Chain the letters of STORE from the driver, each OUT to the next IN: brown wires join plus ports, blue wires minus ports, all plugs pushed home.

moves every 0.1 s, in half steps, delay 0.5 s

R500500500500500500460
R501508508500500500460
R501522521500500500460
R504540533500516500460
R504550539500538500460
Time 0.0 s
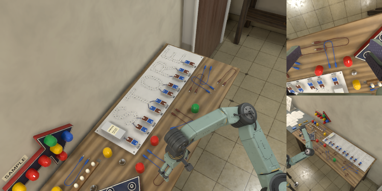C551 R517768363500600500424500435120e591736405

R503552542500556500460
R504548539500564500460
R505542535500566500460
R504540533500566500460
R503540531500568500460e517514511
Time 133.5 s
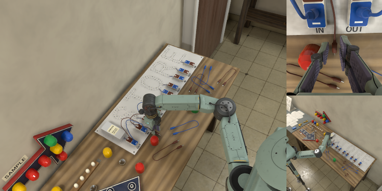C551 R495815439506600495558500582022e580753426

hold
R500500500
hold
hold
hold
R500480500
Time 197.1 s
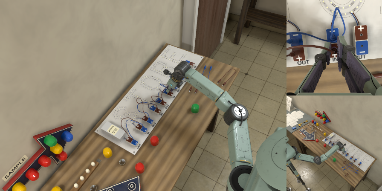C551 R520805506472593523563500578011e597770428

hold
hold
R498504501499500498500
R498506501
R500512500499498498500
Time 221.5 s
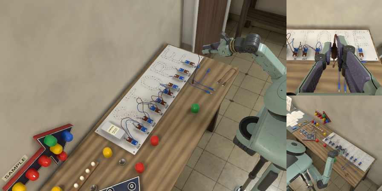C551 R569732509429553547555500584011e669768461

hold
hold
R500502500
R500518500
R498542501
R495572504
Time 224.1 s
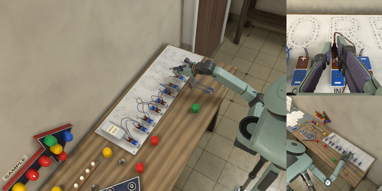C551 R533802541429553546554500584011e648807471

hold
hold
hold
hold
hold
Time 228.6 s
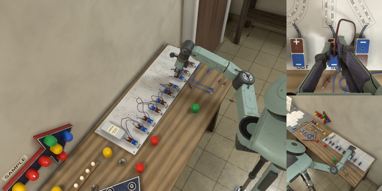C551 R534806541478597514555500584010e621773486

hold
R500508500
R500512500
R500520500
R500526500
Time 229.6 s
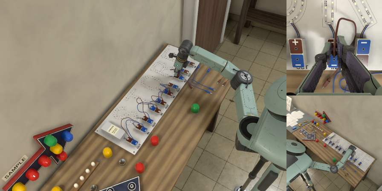C551 R534807542482598512554500584010e618772486

R502512499
R502498499
R501496497
hold
R501494497
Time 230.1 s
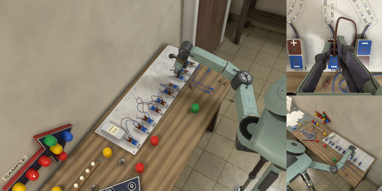C551 R534809542481597513554499584010e618773486

R501494497499500498500
R501494497499500498510
R501494497499500498506
hold
hold
R501498502
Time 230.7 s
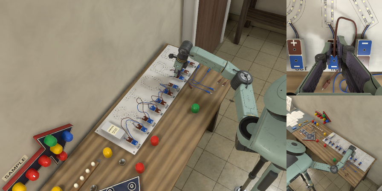C551 R534809542482598512555500584010e618773486

R504482499
R507460495501500502505
R512428491500502500500
R515402490497504499500
R515388488495514498500
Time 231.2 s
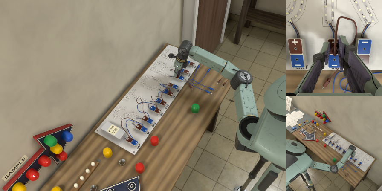C551 R534808541483598512554499584017e618772486

R518390485492522497500e484420487
R533406468489530493500e505414479
R551434453488534492500e533428475
R559490448488538492500
R554548450488538492500
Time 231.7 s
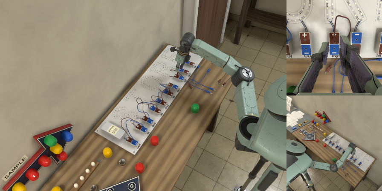C551 R537791540483598512557500582022e618765486

R541590461490536491500
R527604475490534491500e537520497
R518604485491526493500e525514497
R513592489494518496500
R506570493497510497500
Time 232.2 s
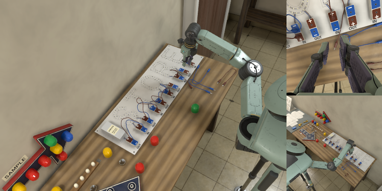C551 R548776529492599507579502562022e623747481

R503546497
R501522497500500500500
hold
R501500502
hold
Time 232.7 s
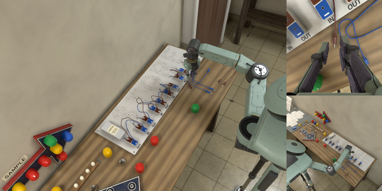C551 R554801524499600501591500540022e633754480

hold
hold
R498518501
R499536503497500499500
R499548503
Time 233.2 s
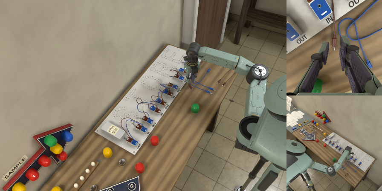C551 R554805524499600501592500540022e634756481

R499546503497500499500
R500538500
R500526500
R500512500
hold
hold
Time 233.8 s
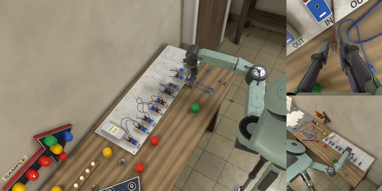C551 R554812524500600500592500540022e633759482

R500500500500500500488
hold
hold
hold
hold
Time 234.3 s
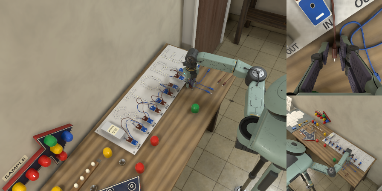C551 R554817524500600499592500540022e633762482

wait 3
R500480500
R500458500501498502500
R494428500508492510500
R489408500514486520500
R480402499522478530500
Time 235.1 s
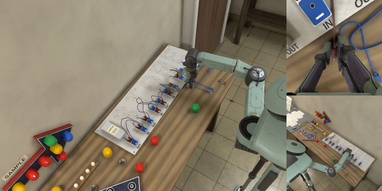C551 R554817524500600499592500540011e633762482

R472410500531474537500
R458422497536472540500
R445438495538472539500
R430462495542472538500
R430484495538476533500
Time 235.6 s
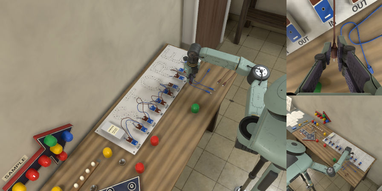C551 R553804524493600504589505545012e636757480

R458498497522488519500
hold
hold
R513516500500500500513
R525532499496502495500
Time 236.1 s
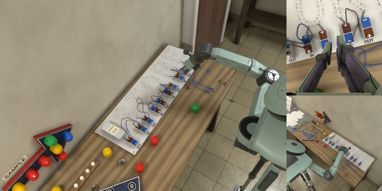C551 R540785523456585530571513569009e648760476

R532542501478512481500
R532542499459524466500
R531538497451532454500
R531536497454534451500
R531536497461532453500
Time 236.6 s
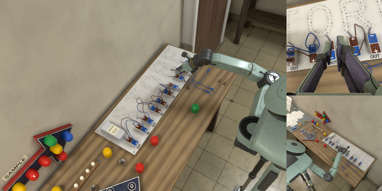C551 R536785523447577535566511574010e650765475

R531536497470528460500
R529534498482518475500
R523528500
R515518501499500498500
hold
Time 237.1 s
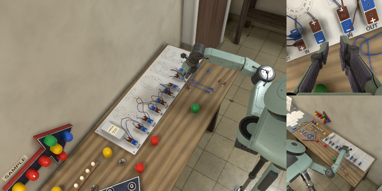C551 R544796522479597514583510555022e638756479

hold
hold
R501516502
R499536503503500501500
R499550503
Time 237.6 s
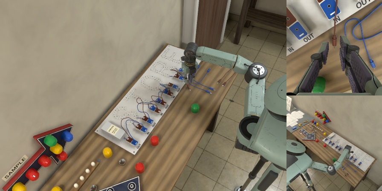C551 R551804522499600501591500542022e631754481

R498548501503500501500
R500536500
R500524500
R500512500
R500504500
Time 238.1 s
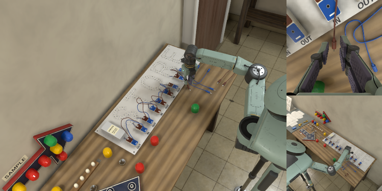C551 R551809522499600502591500542022e632756481

hold
R500500500500500500488
hold
hold
hold
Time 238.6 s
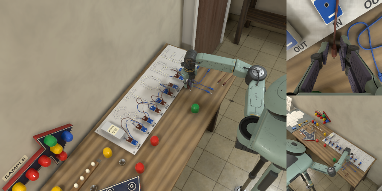C551 R551816522499600503591500542022e633760482

R500500500500500500497
hold
hold
hold
R500478500
R498452501501498502500
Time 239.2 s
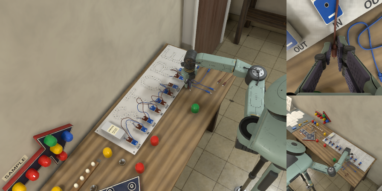C551 R551816522499600503591500542012e633760482

R494420500506492511500
R487400500514482520500
R477394500523474528500
R464400501529468532500
R440422499534464534500e529512491
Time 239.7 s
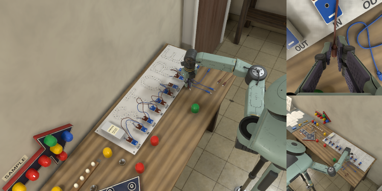C551 R550813522499600503591500542011e633759482

R421452500537464535500e514534503
R410498504541466534500
R413538507542470531500
R430570507535476525500
R454578509526484518500
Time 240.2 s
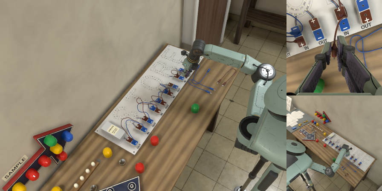C551 R544788523475595518578509562011e639752478

R473570508515490511500
R487550505
R494528502
hold
hold
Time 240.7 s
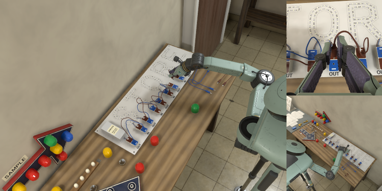C551 R524793524445575537557502582011e642766479

hold
hold
R503506497
R505510496
R504510499
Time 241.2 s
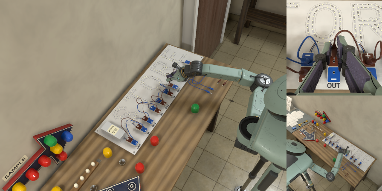C551 R521802525441571538554500584011e643774480

R502508499
R502510499
R500510500
R500506500
R502504499
hold
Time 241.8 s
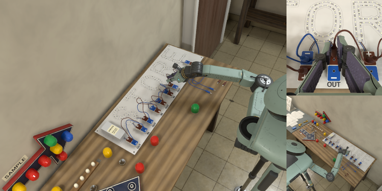C551 R521803524441571538554500584011e644775479

R502504499
hold
hold
hold
R505502496499500496500
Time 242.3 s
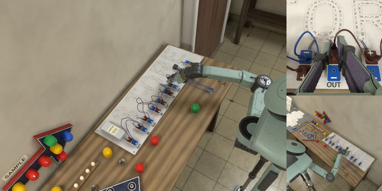C551 R522805524441571538554500584011e644776479

R511500494495500491500
R511502494491500486500
R509504495487500482507
R506506498485500476500
R502506499482500470500
R498504501483500472500
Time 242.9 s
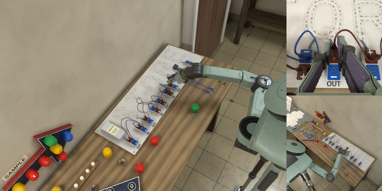C551 R522805524442572538554500584012e644776479

R496504501484500474500
R496502501488500479500
R498502501492500484500
hold
hold
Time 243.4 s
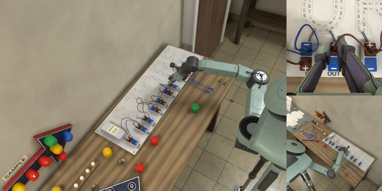C551 R524805523457586527554500584012e637768482

hold
R500502500497502499490
hold
R500502500500500500500
hold
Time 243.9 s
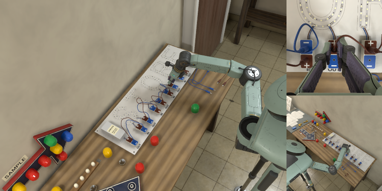C551 R523805523470593520554500584011e627762484

hold
hold
hold
hold
R504502499505500507500
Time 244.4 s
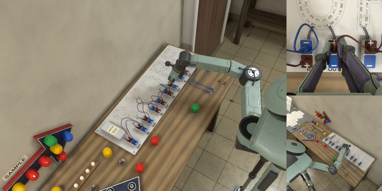C551 R523805523470593520555500584011e626762484

R505502496509500512500
R505504496508500510500
R502506499
R500512500
R500518500
R500522500
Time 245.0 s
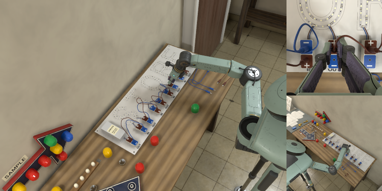C551 R523805523468592521555500584011e628763484

R500528500
R500532500
R500530500
R500530500
hold
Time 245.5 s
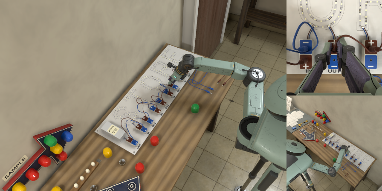C551 R524806523464590525555499584011e632764483

hold
R500514500
R500498500
R500496500
hold
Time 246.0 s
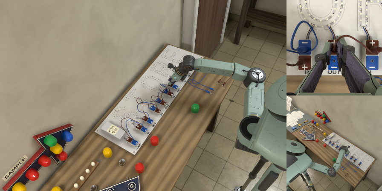C551 R524808523463589525555499584011e632765483

R502494499
hold
R502494499500500500510
R502494499500500500506
hold
hold
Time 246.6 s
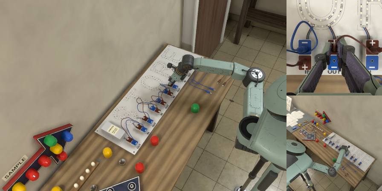C551 R524808523464590524555499584011e632765483

R500498500
R507482495
R516460492500500500505
R528428489501496497500
R535404491502492495500
R540390500505480490500
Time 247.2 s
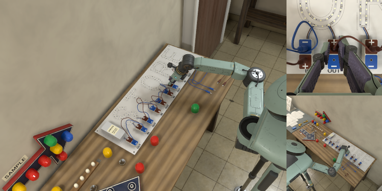C551 R524807523464590524555499584017e632764483

R543398512504466483500
R558420529507456478500
R572444543506450476500
R586466551506446476500
R588482552506444476500
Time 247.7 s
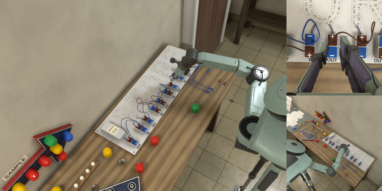C551 R529792521465590524553498585022e635757480

R585494549504444477500
R586502551504442477500
R585514549502442478500
R580526549500444478500
R577542546499442479500
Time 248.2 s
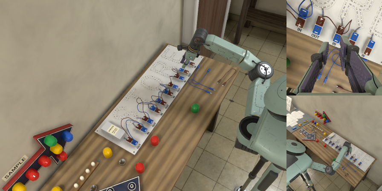C551 R546773529474595517513486598022e636749478

R572558543497442482500
R566576539496446484500e505516502
R555586533497452486500e506518504
R546592525498458488500
R533588520496468491500
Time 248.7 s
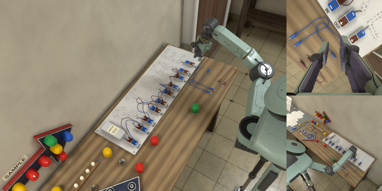C551 R569775542486599508459487590022e636749478

R521566511498484494500
R511544507
R506522504
hold
hold
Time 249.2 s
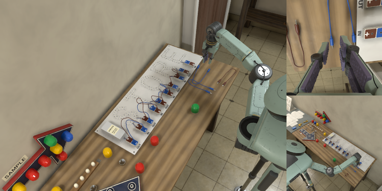C551 R585795552498600501422498562022e637756479

hold
R499518498
R499536498502500499500
R500548500
R500546500
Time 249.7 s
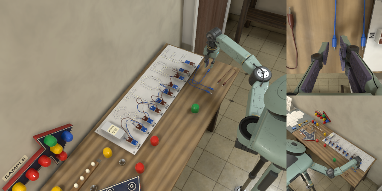C551 R589805554500600500417500556022e638761480

R499538498
R499526498
R500512500
hold
hold
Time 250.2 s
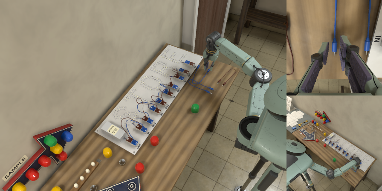C551 R589812554501600500417500556022e640764480

R500500500502500499488
hold
R500498500500500500500
hold
hold
hold
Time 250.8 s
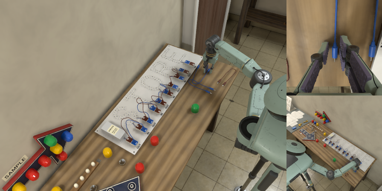C551 R589818554500600501417500556022e641767480

R500480500
R500456500501502502500
R498422501505510507500
R500402500507520512500
R500390500510530520500
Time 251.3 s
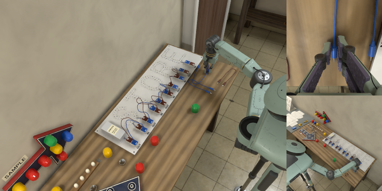C551 R589818554501600501417500556011e641766480

R498390501510536526500
R496392501509542531500
R498398501508544531500
R499400503507544536500
R499400503506544538500
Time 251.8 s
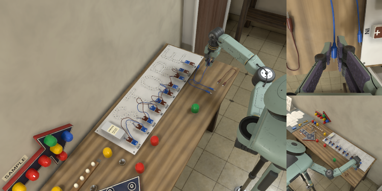C551 R588800554494600505424492564011e642760479

R499402503503544542500
R498406501501542542500
R498404501497542544500
R496404495496540546500
R488412479494536547500
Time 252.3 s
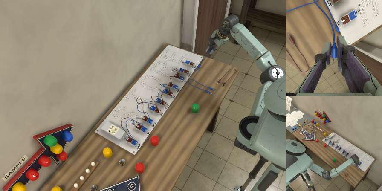C551 R588771554470593520461468586011e649751472

R480420458490536548500
R473440435490532547500
R466456416489530549500
R462472405488524547500
R461484402488520543500
